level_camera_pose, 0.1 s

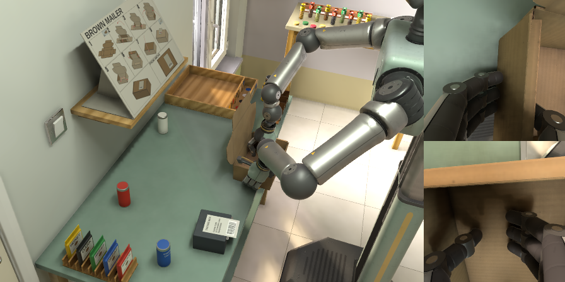R 254 1200 1385, -10 99 3, 92 10 -38, 31, tips 0 -25 145, 23 23 146, 0 23 147, -23 24 147. L 204 1198 1222, -21 92 33, 39 -23 89, 5, tips 0 23 144, 23 2 145, 0 1 145, -23 -1 145. Base. Camera 2023, 3 63 77, 100 -4 0
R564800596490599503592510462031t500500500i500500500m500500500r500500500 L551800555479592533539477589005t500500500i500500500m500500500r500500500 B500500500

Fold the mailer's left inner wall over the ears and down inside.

R564803596489599504592512462032t500500499i500511503m500500501r500501502 L551800557475594523539488591000t500488495i500503499m500506497r500512494
